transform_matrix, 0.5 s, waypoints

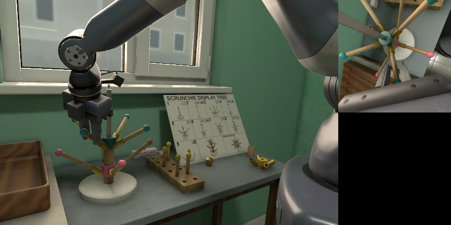R 613 107 188, 22 -31 -92, -97 -8 -21, 25. Camera 178 499 357, 47 -87 -17, -87 -48 5
matrix: 0.005 -0.975 0.224 0.613 -0.947 -0.076 -0.311 0.107 0.320 -0.211 -0.924 0.188; gripper: 0.025

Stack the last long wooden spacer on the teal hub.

matrix: 0.005 -0.974 0.224 0.612 -0.947 -0.076 -0.312 0.105 0.321 -0.211 -0.923 0.192; gripper: 0.046
